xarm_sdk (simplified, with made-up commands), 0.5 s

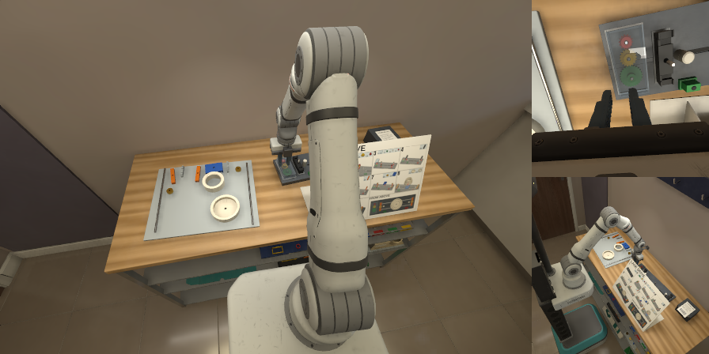R 582 -25 101, 0 0 -100, 1 -100 0, 22. Base. Head -9 52. Camera -1 139 763, 61 -9 -78, -15 -99 0
arm.set_servo_cartesian([581.6, -24.6, 100.7, 179.7, 0.0, 0.9])
arm.set_gripper_position(173)
base.move(0.0, 0.0, 0.0)
head.move(-8.7, 51.6)

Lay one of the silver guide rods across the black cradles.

arm.set_servo_cartesian([485.4, 69.9, 99.0, 180.0, -0.3, -0.5])
base.move(0.2, 0.0, 0.0)
head.move(-8.8, 51.5)
